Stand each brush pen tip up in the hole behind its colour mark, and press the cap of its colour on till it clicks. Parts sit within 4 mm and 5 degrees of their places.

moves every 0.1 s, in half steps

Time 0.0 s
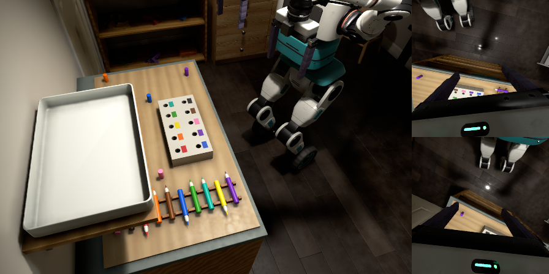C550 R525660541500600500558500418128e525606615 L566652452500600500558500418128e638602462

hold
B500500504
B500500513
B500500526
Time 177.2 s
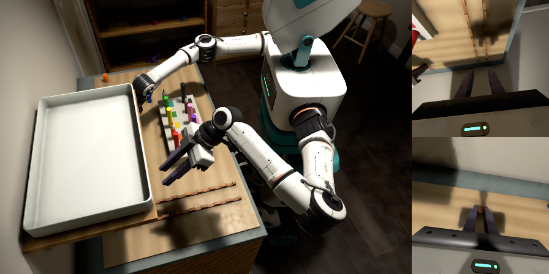C550 R407726442445582485474500597018e499667504 L468684366434573482526500403039e560647321

R500484500
R502466500
R512442505
R527428508
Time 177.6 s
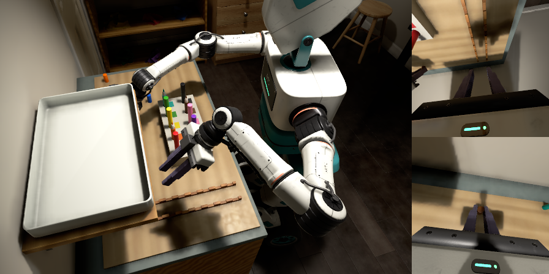C550 R408719442445582485474500597018e499664506 L468684366434573482526500403039e560647321

R543416514
R558414519
R566416522
R570420524
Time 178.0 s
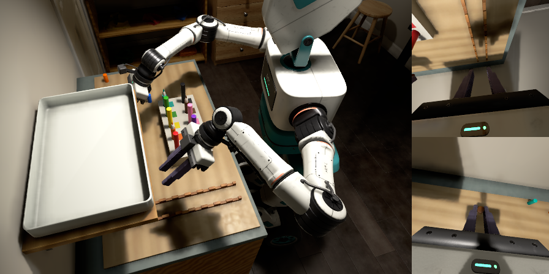C550 R420700446444582485474500597018e500653518 L468684366434573482526500403039e560647321

R575426525
R581430527
R585438528e523456552
R591448530e525460552
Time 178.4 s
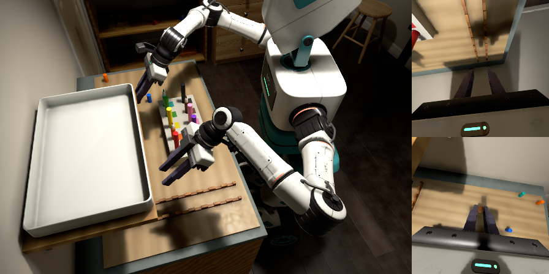C550 R438685451444581485474500596018e504643530 L468684366434573482526500403039e560647321

R597464531e525470552
R601480533e525478552
R601498533
R601514533
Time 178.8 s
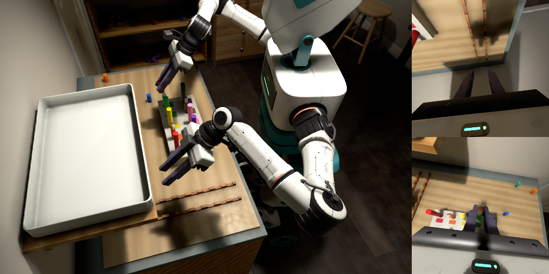C550 R459679458444581485474500596018e510638541 L468684366434573482526500403039e560647321

R595526531
R585530528
R560534521
R535532511
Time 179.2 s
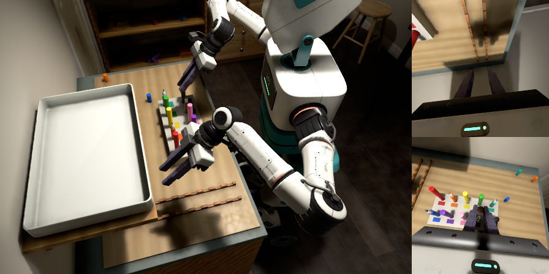C550 R476684463444581485474500596018e514638549 L468684366434573482526500403039e560647321

R516520505
hold
R502502500
hold
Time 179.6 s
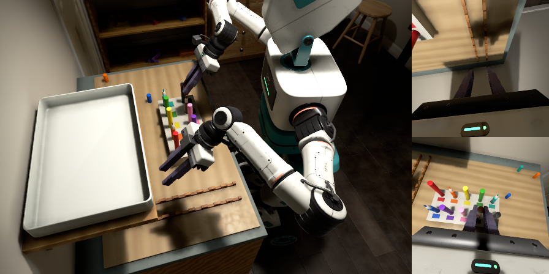C550 R479688464445582485474500597018e513639549 L468684366434573482526500403039e560647321

R500504500
R498514500
R498528500
R500536500e496512504
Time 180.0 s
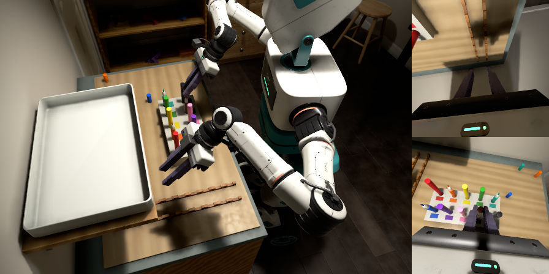C550 R479692464445582485474500597018e513641549 L468684366434573482526500403039e560647321

R500538500e496514502
R500532500e496512502
R500526500
R502522500
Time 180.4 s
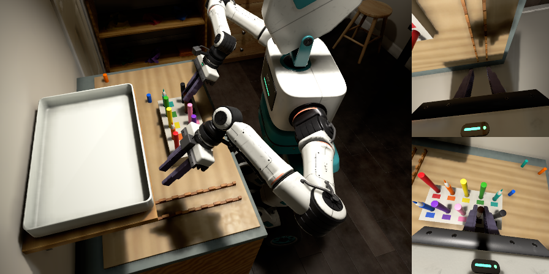C550 R479699464445582485474500597018e512643549 L468684366434573482526500403039e560647321

R502520500
R502524502
R500528502
R500530502
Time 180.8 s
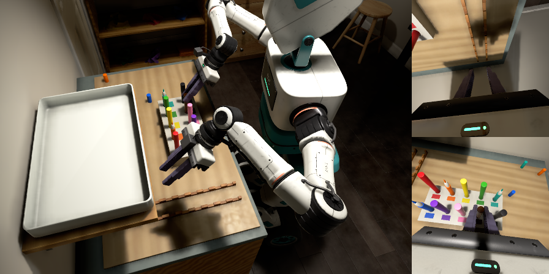C550 R479699464443580485474500597019e512644550 L469684366434573482526500403039e560647321

R502528502
R502514502
R502504502501500494520
R502500500
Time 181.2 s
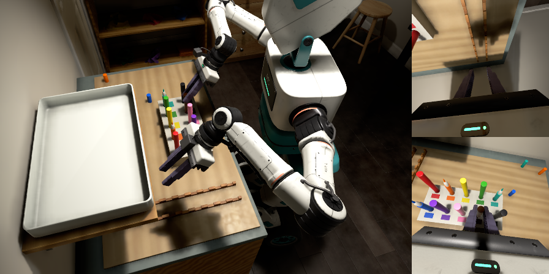C550 R479700464444581485474500597018e512645550 L468685366434573482526500403039e560648321

hold
R502498500500500498500
hold
hold
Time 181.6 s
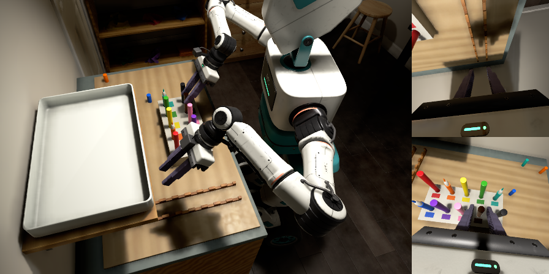C550 R479699464445582485474500597039e512644549 L468684366434573482526500403039e560647321

hold
hold
R508484503
R515464507
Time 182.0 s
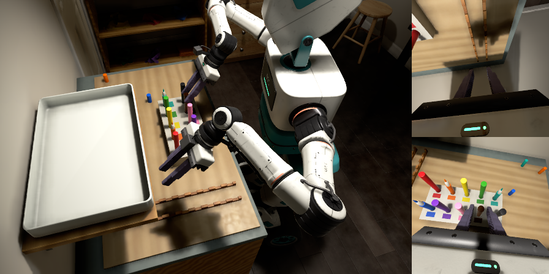C550 R480697465445582485474500597039e512644550 L468684366434573482526500403039e560647321

R505444516
R486436523500504500500
R457442536500508502500e522482522
R430456547502510504500
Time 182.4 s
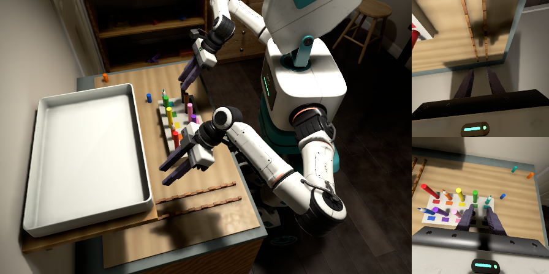C550 R475684471443581487478500597039e516639553 L468684366434573482526500403039e560647321

R415472554501512506500
R409486555501514506500
R407492557501514506500
R407494555501514508500
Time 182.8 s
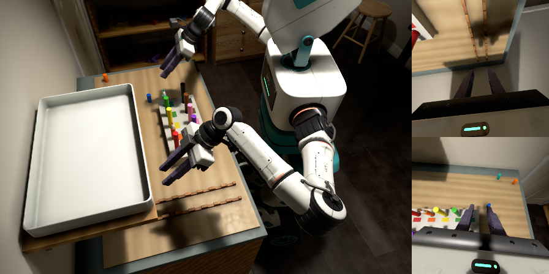C550 R457681482440580493486499599039e518642558 L468684366434573482526500403039e560647321

R409496557501514508500
R409498557501514508500e500508504
R409498555501512508500
R409498555501512508500
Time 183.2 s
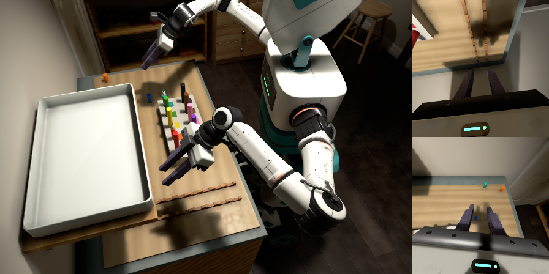C550 R438680495436577499496498600039e518645559 L468684366434573482526500403039e560648321

R409502555501514508500
R409504555501514508500
R408504553501512508500
R408508553499512510500
